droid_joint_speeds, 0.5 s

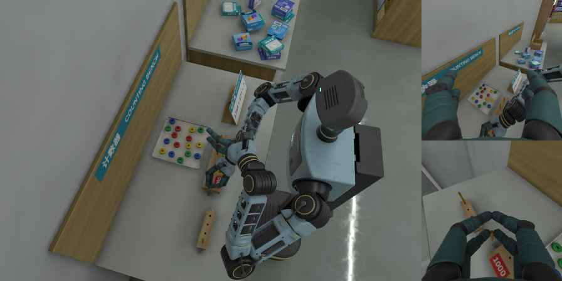R joints 34 25 -73 118 16 -55 121, 397 111 193, 46 64 -62, 82 -58 0, 0, tips 19 -6 130, 19 7 130, -19 10 131, -19 -10 131. L joints 53 39 -8 144 -95 81 -72, 359 59 574, 47 -82 -33, -88 -48 -6, 112, tips 19 66 131, 19 -66 131, -19 -66 131, -19 66 131. Torso joints 852. Base. Camera 353 531 1399, 6 -46 -89, -98 -19 3

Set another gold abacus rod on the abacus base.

[-0.19, 0.64, 0.13, 0.25, 0.00, 0.33, 0.08, 1.00, 0.000, 0.000, 0.000, 0.000, 0.000, 0.000, 0.000, 0.000, 0.000, 0.000, 0.000, 0.000, 0.00, 0.00, 0.00, 0.00, 0.00, 0.00, 0.00, 0.00, 0.000, 0.000, 0.000, 0.000, 0.000, 0.000, 0.000, 0.000, 0.000, 0.000, 0.000, 0.000, -0.001, 0.000, 0.000, 0.000]
